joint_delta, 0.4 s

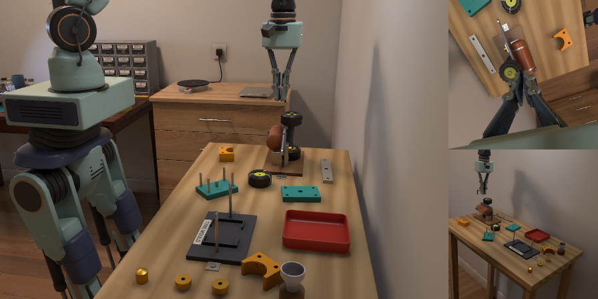R joints -42 36 -31 94 21 56 97, 525 171 190, 0 0 -100, -100 6 0, 3. Torso joints 442. Base. Camera 664 -919 430, -25 91 -34, 97 26 -1

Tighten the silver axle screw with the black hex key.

R574497627463418497055497 B500500500
